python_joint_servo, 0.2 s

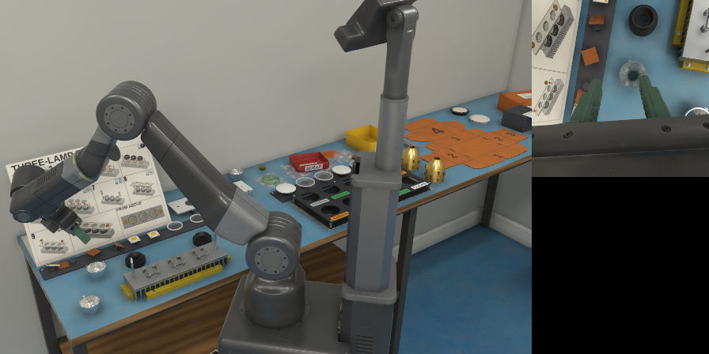R joints -4 51 73 -25 73 -44, 607 -113 141, -21 -42 -88, -86 51 -4, 44. Torso joints 469. Base. Camera -124 1055 975, 17 -87 -46, -98 -19 -1
arm.servo_j([-0.068, 0.891, 1.272, -0.440, 1.268, -0.764])
arm.gripper.move(0.044)
torso.move(0.469)
base.move(0.000, 0.000, 0.000)

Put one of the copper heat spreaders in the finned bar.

arm.servo_j([-0.021, 0.971, 1.233, -0.553, 1.216, -0.902])
